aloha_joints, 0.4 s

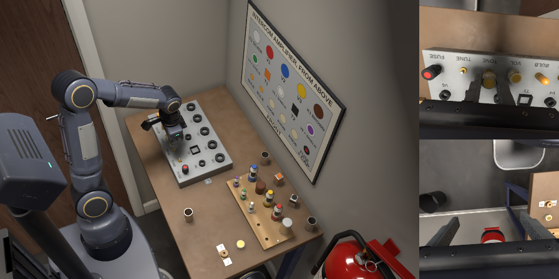R joints -19 -7 -18 107 -22 80 4, 330 -300 222, 0 0 -100, -3 100 0, 110. L joints 5 10 -16 110 -20 55 -8, 371 364 94, 0 0 -100, -2 100 0, 26. Torso joints 495. Camera 166 -464 1224, 23 56 -80, 92 -39 0
[0.083, 0.174, -0.281, 1.919, -0.345, 0.959, -0.146, 0.23, -0.339, -0.124, -0.318, 1.873, -0.390, 1.402, 0.064, 1.00, 0.495]

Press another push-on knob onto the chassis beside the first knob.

[0.088, 0.189, -0.283, 1.926, -0.344, 0.936, -0.146, 0.00, -0.339, -0.124, -0.318, 1.873, -0.390, 1.402, 0.065, 1.00, 0.495]
